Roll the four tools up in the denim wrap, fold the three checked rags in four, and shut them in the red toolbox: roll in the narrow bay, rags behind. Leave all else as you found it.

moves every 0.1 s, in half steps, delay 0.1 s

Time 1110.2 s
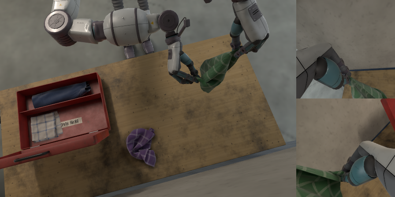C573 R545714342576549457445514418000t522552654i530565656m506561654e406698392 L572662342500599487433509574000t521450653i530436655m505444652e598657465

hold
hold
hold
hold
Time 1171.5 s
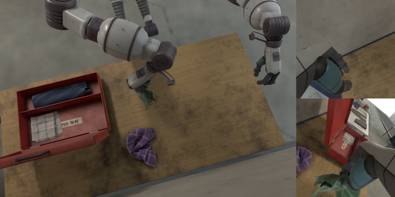C573 R484742340500600499403500475000t520543653i531559654m506561654e410678399 L631757357490598483470514594023t521464653i530421655m506421655e624763491

R406498481e422502511
R405500478e423506513
R405502478501500498500e425508514
R407502477e425508517
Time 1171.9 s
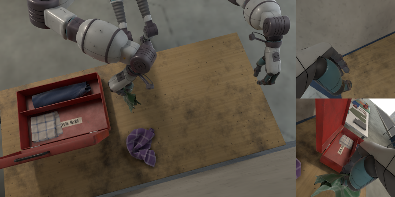C573 R465741336501600500403501476000t520543653i531559654m506561654e393678401 L631757357490598483470514594023t521464653i530421655m506421655e624763491

R405502478e427510518
R407504480500500500500e428524513
R408506478e429528514
R415510478501500498500e439524514
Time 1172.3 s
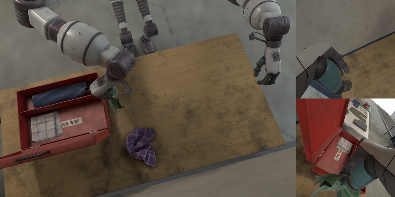C573 R446741331503600500403503476000t520543653i531559654m506561654e378681404 L631757357490598483470514594023t521464653i530421655m506421655e624763491

R424514479e445520516
R435524482499500497500e451520515
R445534484501500496500e459522510
R455540484501500496500e465524508
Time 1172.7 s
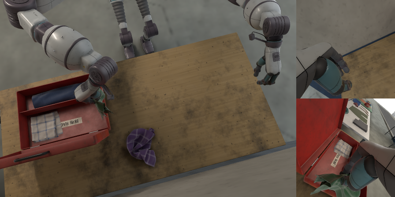C573 R430745327504600501403504476000t520543653i531559654m506561654e366686407 L631757357490598483470514594023t521464653i530421655m506421655e624763491

R463544484501500496500e472524505
R466548486501500496500
R466546486502500494500
R463544487501500491500
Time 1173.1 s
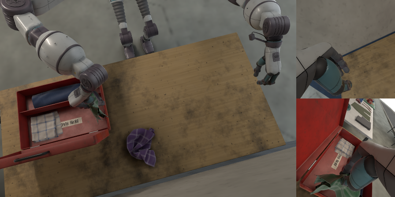C573 R422753324508600502403508476000t520543653i531559654m506561654e360691408 L631757357490598483470514594023t521464653i530421655m506421655e624763491

R461542486501500491500
R460540487501500491500
R462536488502500489500e469520513
R459534489502500489500e468520514
